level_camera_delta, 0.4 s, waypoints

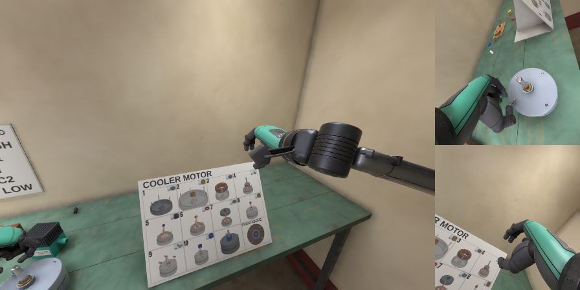R 101 188 393, -16 82 55, -21 -58 79, 43, tips 15 18 124, 24 75 125, 6 75 125, -10 40 66, -21 39 59. L -537 456 260, -2 99 -10, -58 -10 -81, 11, tips 17 -29 107, 18 -65 108, 6 -44 74, -10 -40 66, -22 -39 59. Base. Camera 1366, 0 37 93, 100 -1 0

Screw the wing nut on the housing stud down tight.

R500500500500500500501t500500500i500500500m500500500r500500499l500500500 L500432500500500500501t500500500i501500500m500500500r500500500l500500500 B500500500
